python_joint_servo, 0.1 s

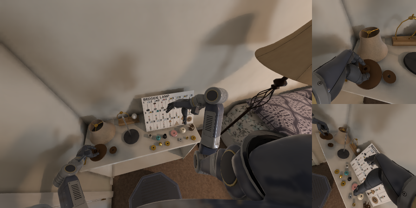R joints 31 19 -10 118 45 -114 -25, 391 -199 338, -12 17 -98, 82 58 0, 96, tips 15 -12 123, 21 106 124, 4 106 125, -13 107 122, -28 104 102. L joints -1 -14 32 92 37 -46 -10, 394 329 95, 20 -35 -92, -88 -48 -1, 14, tips 14 -26 124, 15 -67 125, 6 -43 66, -10 -40 59, -22 -40 54. Torso joints 715. Base. Camera 107 -17 831, 62 -15 -77, -23 -97 0
right.servo_j([0.542, 0.338, -0.175, 2.056, 0.778, -1.996, -0.437])
right.gripper.move(0.096)
right.move_thumb(0.015, -0.012, 0.123)
right.move_index(0.021, 0.106, 0.124)
right.move_middle(0.004, 0.106, 0.125)
right.move_ring(-0.013, 0.107, 0.122)
right.move_little(-0.028, 0.104, 0.102)
left.servo_j([-0.009, -0.240, 0.566, 1.608, 0.654, -0.799, -0.176])
left.gripper.move(0.014)
left.move_thumb(0.014, -0.026, 0.124)
left.move_index(0.015, -0.067, 0.125)
left.move_middle(0.006, -0.043, 0.066)
left.move_ring(-0.010, -0.040, 0.059)
left.move_little(-0.022, -0.040, 0.054)
torso.move(0.715)
base.move(0.000, 0.000, 0.000)

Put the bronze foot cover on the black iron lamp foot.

left.servo_j([-0.022, -0.235, 0.511, 1.750, 0.547, -0.900, -0.031])
left.gripper.move(0.000)
left.move_thumb(0.016, -0.044, 0.119)
left.move_index(0.018, -0.049, 0.120)
left.move_middle(0.006, -0.043, 0.063)
left.move_ring(-0.010, -0.041, 0.058)
left.move_little(-0.022, -0.041, 0.052)
